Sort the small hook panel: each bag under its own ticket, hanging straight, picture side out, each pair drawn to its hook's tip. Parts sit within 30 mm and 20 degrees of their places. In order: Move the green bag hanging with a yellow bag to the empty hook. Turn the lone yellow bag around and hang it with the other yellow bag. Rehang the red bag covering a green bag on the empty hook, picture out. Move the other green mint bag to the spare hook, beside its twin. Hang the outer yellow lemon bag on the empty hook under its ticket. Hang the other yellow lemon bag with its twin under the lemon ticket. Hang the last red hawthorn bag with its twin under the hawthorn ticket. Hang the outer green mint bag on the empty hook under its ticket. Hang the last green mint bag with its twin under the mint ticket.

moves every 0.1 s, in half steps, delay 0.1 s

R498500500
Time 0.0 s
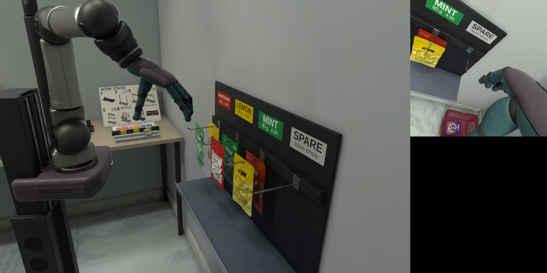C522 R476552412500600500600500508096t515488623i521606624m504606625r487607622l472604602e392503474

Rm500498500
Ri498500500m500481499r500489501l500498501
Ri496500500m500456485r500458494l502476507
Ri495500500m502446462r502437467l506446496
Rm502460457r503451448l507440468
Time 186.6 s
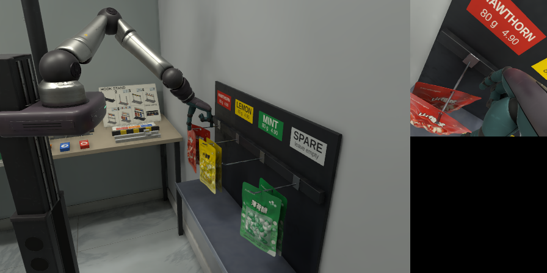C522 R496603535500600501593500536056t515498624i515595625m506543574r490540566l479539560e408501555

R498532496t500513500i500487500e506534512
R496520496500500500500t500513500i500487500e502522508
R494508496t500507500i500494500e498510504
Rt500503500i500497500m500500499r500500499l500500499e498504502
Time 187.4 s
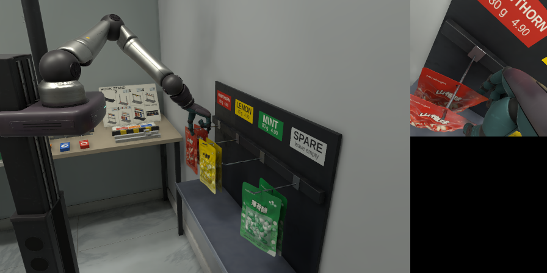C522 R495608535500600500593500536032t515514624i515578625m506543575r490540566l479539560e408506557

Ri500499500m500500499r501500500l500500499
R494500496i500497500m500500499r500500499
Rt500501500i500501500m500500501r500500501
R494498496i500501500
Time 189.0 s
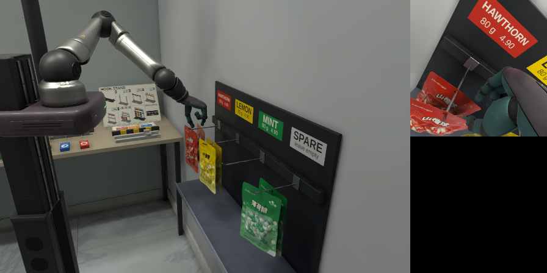C522 R492599537510599505593489536013t515526624i516566625m506543573r490540565l479539559e400503558

R480478510510500476500t500503500m500500501r500500501
R486484504508500482500i500497499m500500499r500500499l501500499
R492490502i500499500m499500500r500500499l501500500
R496496500502500494500t500501500i500497500m500500499l500500499
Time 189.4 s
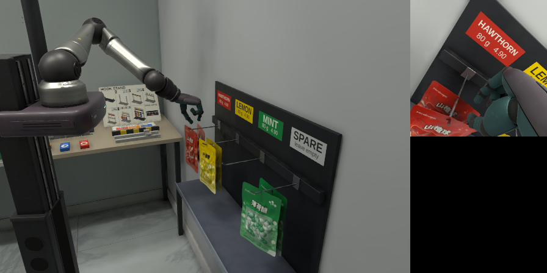C522 R490595539523597510590475535008t515530624i516563625m506544574r490540566l479539559e390509560

R498498498t500501500i500498500m500500498r500500498l500500498
Rt500499500i499500500m500500501r500500501l500500501
Rt500500501i500502500r500500501l500500501
Ri500502500
Rt500501500i500501500
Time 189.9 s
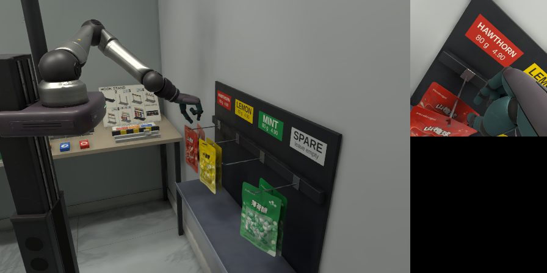C522 R490595539525596510590473535008t515530625i516563625m506544575r490540566l478539559e388511561

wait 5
R502498486
R508498474
R517500450e544516503
R525500430502500498500e562526505
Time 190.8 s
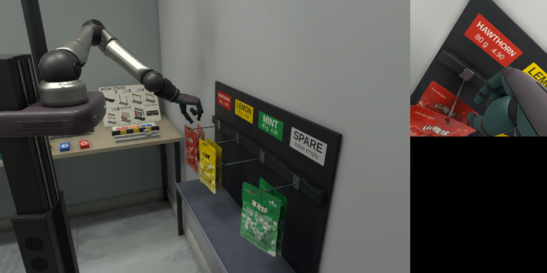C522 R490595538525596510590473535008t515531624i516563625m506544575r490540566l478539559e389511561

R535500403e590534503
R540500385502500496500e614538494
R546498371e634538484
R548500365e646542470
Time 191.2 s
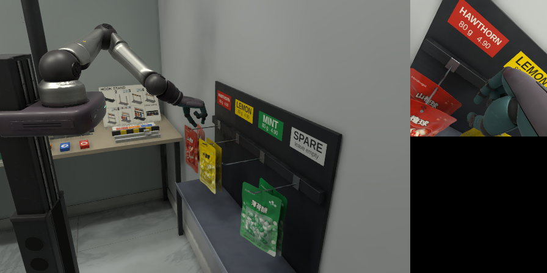C522 R496595522526596510590472535008t515531624i516563625m506544575r490540566l478539559e407517561

R548498361502500496500e653540454
R548500361e649538446
R548498359502500496500e649534430
R548498361502500496500e641534420
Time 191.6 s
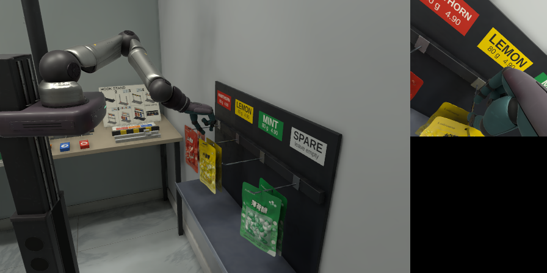C522 R504595501528595511589470534008t515531624i516563625m506544575r490540566l478539559e432523553

R548500361e633532410
R548500361502500496500e624534398
R548500361e614534390
R548500361502500496500e604530384
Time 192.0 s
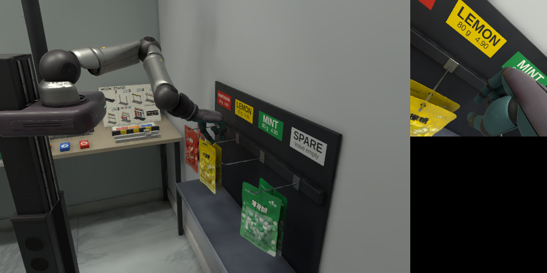C522 R513595479529595512588468534008t515531624i516563625m506544575r490540566l478539559e452529537

R548500359e594526379
R548498361500502496500e582526375
R548498361502502496500e572520375
R548498361e562524373
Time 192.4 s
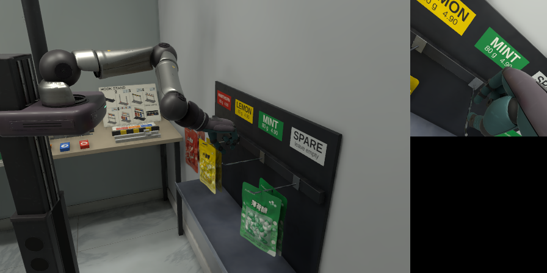C522 R520595460530594512588467534008t515531624i516563625m506544575r490540566l478539559e464532523

R548498361502500496500
R548500361500500496500
R548500365500500494500
R544498371
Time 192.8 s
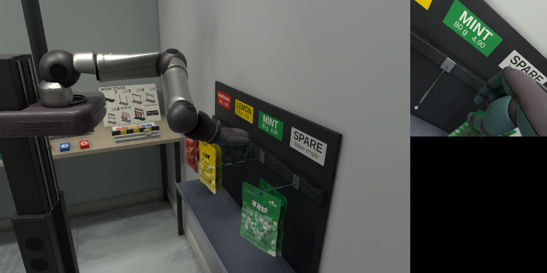C522 R528596438532594514588465534008t515531624i516563625m506544575r490540566l478539559e473535501

R538498385
R533498403500500496500e508520402
R523498430
R515500452
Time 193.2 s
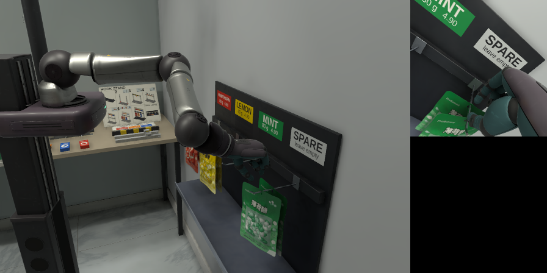C522 R535595419534593514587464534008t515531624i516563625m506544575r490540566l478539559e477536482

R508498474500502498500
hold
hold
R498498500
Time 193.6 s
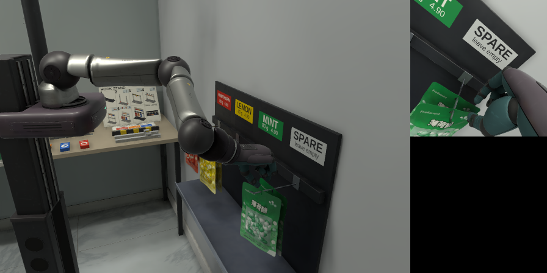C522 R538596412535593514587463533008t515531624i516563625m506544575r490540566l478539559e477538476

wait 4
R498498504
hold
hold
hold
